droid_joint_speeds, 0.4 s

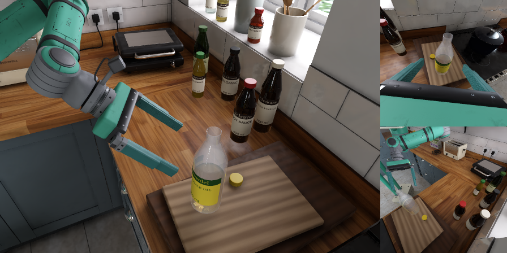R joints 7 107 79 143 124 75 -87, 210 -519 1170, 22 -76 -62, -96 -28 0, 128. Camera -189 -676 1589, 73 22 -65, 32 -95 3

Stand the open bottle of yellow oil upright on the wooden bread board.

done
